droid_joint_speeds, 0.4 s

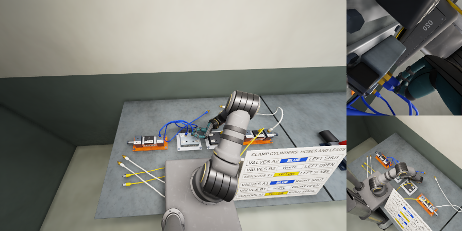R joints 25 50 -3 105 35 106 106, 318 18 936, 14 98 -13, -99 14 0, 3, tips 12 28 104, 21 45 106, 6 42 105. Torso joints 580. Base. Camera 11 154 1543, 59 -3 -81, -6 -100 0

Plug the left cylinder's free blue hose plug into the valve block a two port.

[0.00, -0.01, 0.00, 0.00, 0.00, 0.01, 0.01, 1.00, 0.000, 0.000, 0.000, 0.000, 0.000, 0.000, 0.000, 0.000, 0.000, 0.001, 0.000, 0.000, 0.000]
